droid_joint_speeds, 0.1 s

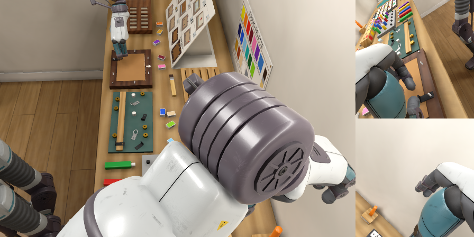R joints 26 75 20 111 76 -95 15, 517 -570 541, 0 0 -100, 100 0 0, 119, tips 21 -14 152, 30 130 154, 6 130 155. L joints 56 72 -78 95 -60 59 85, 479 393 43, 0 -5 -100, 13 99 -5, 5, tips 24 -40 133, 26 -76 135, 9 -54 92. Torso joints 565. Base. Camera 285 -734 988, 25 60 -76, 94 -34 4

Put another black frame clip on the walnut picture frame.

[0.00, 0.00, 0.01, 0.00, 0.00, 0.00, 0.00, 0.00, 0.000, 0.000, 0.000, 0.000, 0.000, 0.000, 0.000, 0.000, 0.000, 0.07, -0.09, 0.01, 0.04, -0.09, 0.16, -0.02, 0.91, 0.000, 0.000, 0.000, 0.000, 0.000, 0.000, 0.000, 0.000, 0.000, 0.000, 0.000, 0.000, 0.00]
